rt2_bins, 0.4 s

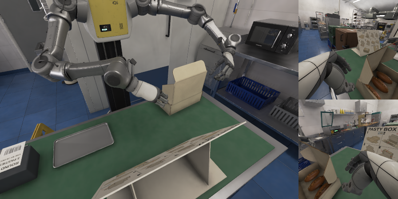R 676 30 1028, -27 59 -77, 91 41 -1, 38, tips 14 24 134, 24 78 136, 7 77 135, -12 79 131. L 650 424 1029, -18 -62 -77, -96 28 0, 37, tips 14 -24 134, 25 -77 135, 7 -78 135, -11 -78 132. Base. Camera 1109 -247 1420, -70 36 -62, 47 88 -2

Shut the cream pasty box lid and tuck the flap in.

0 131 168 129 128 128 128 163 128 128 128 128 128 128 128 128 128 128 128 128 136 90 129 128 128 128 164 128 128 128 128 128 128 128 128 128 128 128 128 128 128 128
